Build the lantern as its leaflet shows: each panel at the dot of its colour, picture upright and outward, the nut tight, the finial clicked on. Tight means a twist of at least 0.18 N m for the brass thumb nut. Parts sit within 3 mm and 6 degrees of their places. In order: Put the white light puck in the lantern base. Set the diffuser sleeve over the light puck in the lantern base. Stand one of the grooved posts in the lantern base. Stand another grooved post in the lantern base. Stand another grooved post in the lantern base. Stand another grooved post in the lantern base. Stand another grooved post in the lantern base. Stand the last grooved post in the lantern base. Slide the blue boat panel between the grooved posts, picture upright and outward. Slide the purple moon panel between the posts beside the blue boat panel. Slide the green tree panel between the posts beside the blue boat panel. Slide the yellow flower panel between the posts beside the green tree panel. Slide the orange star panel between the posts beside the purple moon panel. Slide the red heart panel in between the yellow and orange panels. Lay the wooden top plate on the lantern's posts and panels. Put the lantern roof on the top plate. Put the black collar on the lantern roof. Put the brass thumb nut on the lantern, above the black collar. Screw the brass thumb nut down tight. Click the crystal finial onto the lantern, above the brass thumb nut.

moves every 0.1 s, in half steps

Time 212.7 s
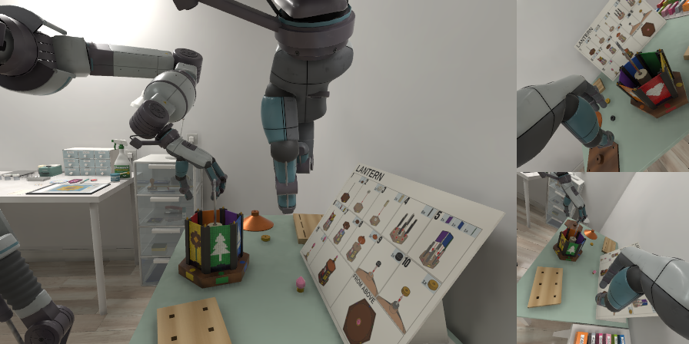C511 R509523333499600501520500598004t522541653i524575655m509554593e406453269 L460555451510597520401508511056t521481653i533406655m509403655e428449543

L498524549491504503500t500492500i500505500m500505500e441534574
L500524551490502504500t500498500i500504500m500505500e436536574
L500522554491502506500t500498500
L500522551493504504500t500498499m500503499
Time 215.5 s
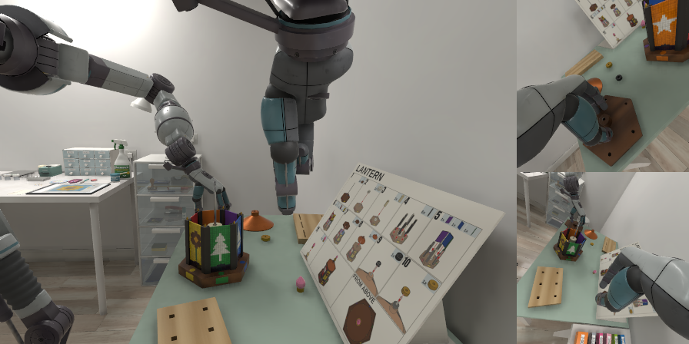C511 R509524332499600501520500598004t522541653i524575655m509554593e406453269 L458586489499600500402499518044t522474653i533410655m509410655e386469579

L500516500
hold
hold
Lt500497500i500504500m500503500
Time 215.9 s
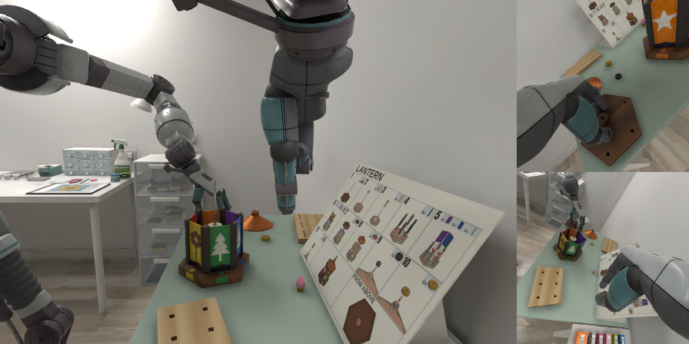C511 R509523332499600501520500598004t522541653i524575655m509554593e406453269 L458587489499600500402499518043t521474653i533410655m509410655e386470579

Lt500495500i500506500m500505500
Lm500505500
Lt500496500i500506500m500505500
Lt500496500i500506500m500505500
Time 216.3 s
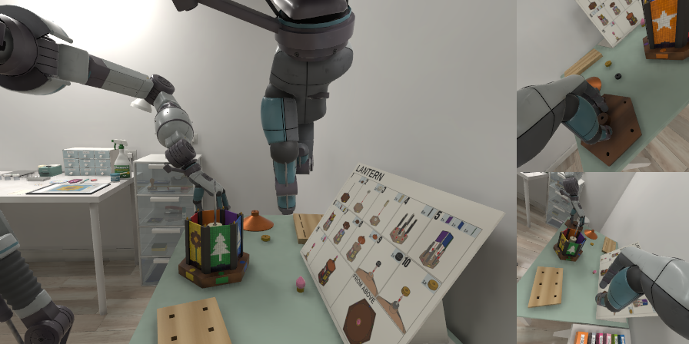C511 R509523332499600501520500598004t522541653i524575655m509554593e406453269 L458587489499600500402499518032t522469653i533418655m509416655e386470579

Lt500496500i500506500m500505500
Lt500495500i500506500m500505500
Lt500495500i500506500m500505500
Lt500495500i500501500m500505500
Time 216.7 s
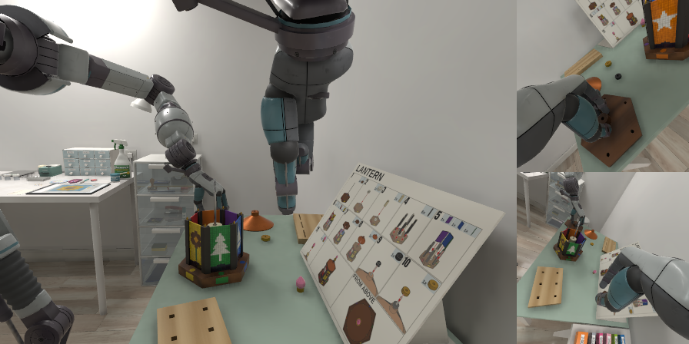C511 R509523332499600501520500598004t522541653i524575655m509554593e406453269 L458587488499600500402499518022t522465654i534424655m509423655e386470579

Lt500499500m500505500
Lt500495499i500505499m500502499
L500502500t501487496i499510497m500505497
Lt502478493i498513496m499509495
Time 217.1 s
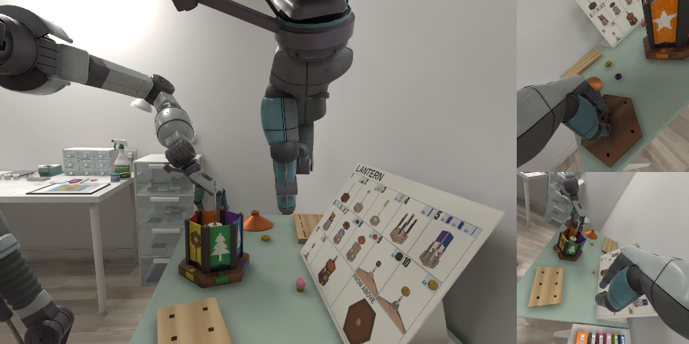C511 R509523332499600501520500598004t522541653i524575655m509554593e406453269 L458587489499600500402499518020t522464653i534424655m509424655e386470579

Lt502475492i498514495m499510495
hold
hold
L501476493
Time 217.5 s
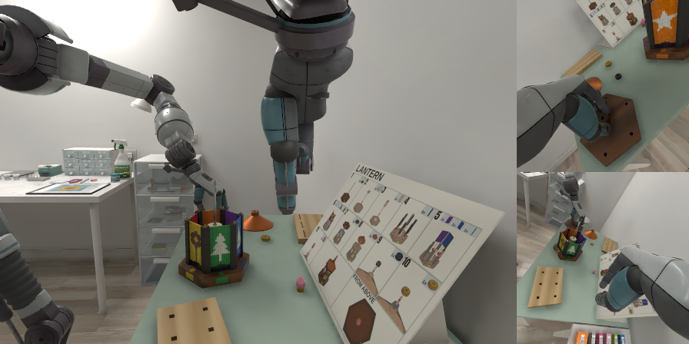C511 R509523333499600501520500598004t522541653i524575655m509554593e406453269 L458587489500600500402500518017t521463653i535425655m508425653e386470579

L504450484500502500500
L509430466500504500500e516462496
L510424448501506501500e534460486
L516418434501508501500e543460481
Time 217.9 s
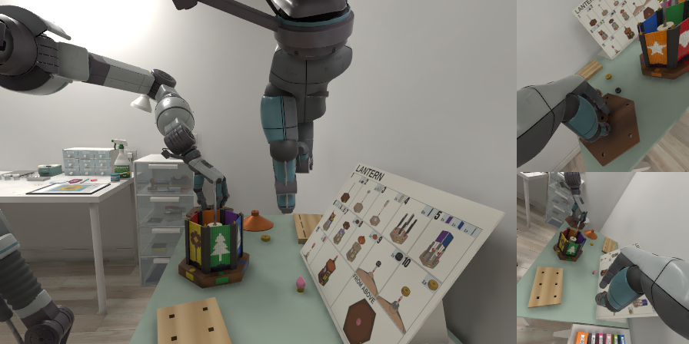C511 R509523333499600501520500598004t522541653i524575655m509554593e406453269 L460573480499600500402499521017t520462653i535425655m508425653e389464578

L516418431500508500500e544462476
L518418432500508500500e546462472
L515420432500506500500t505477493m500509497e547460471
L516418431500508500500e548458466
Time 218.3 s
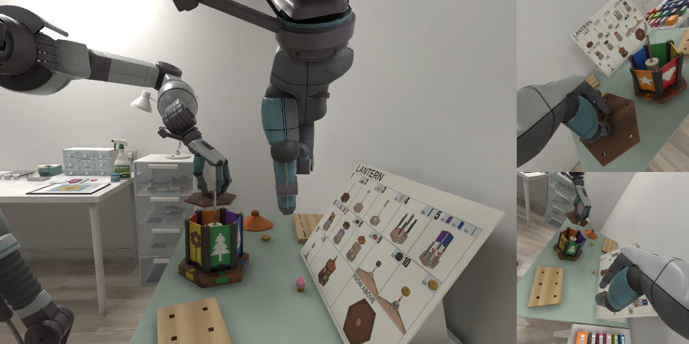C511 R509523333499600501520500598004t522541653i524575655m509554593e406453269 L464556466500600500404500526017t520462653i535425655m509425654e398456573

L515420432500508500500e547452465
L515420432499508501500
L516418431499508501500
L516420431500508500500e546450458
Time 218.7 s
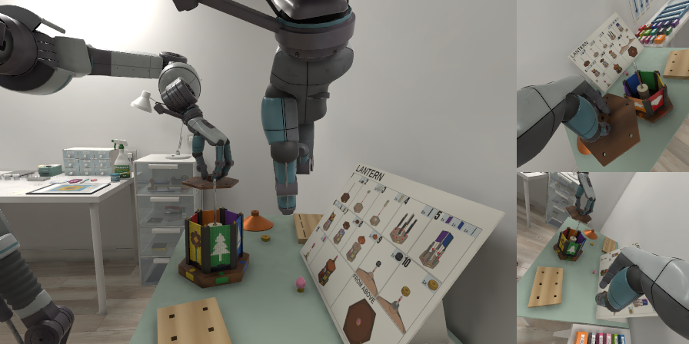C511 R509523332499600501520500598004t522541653i524575655m509554593e406453269 L467539452500600500405500532017t521462653i535425655m509425654e407447566

L518420432500506500500e544446454
L516424428500506500500e544448451
L518428424500508500500t505477493i496514495e544452445
L518452415500508500500e553466437
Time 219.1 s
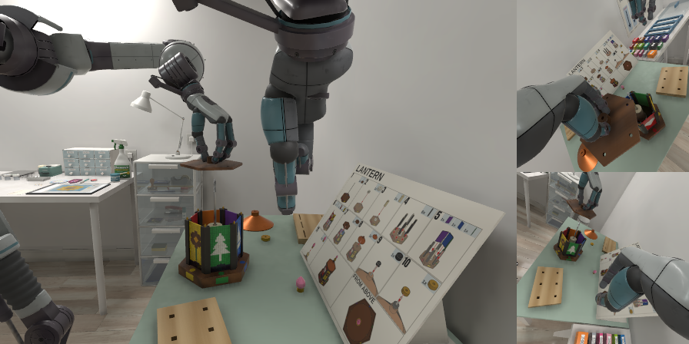C511 R509524332499600501520500598004t522541653i524575655m509554593e406453269 L470524436499600500407500537017t521462653i534425655m509425654e416436555

L522468405500508500500e560476424
L522494403500508500500e564494417
L522510408500508500500e559506423
L515528435e543518444
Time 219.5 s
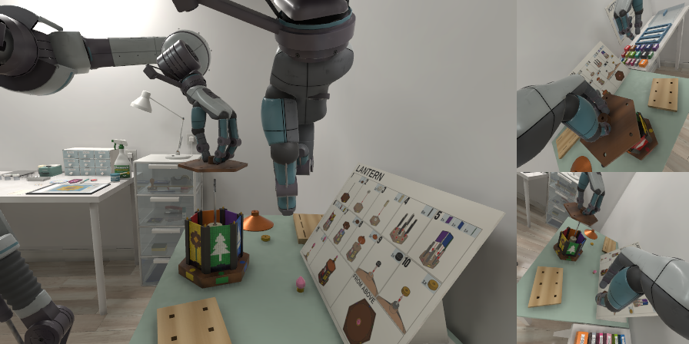C511 R509524332499600501520500598004t522541653i524575655m509554593e406453269 L474523417499600501409499542017t521463653i534425655m509425654e429433539

L509530463499502499500e526522466
L504518487e510514487
L499508499
hold
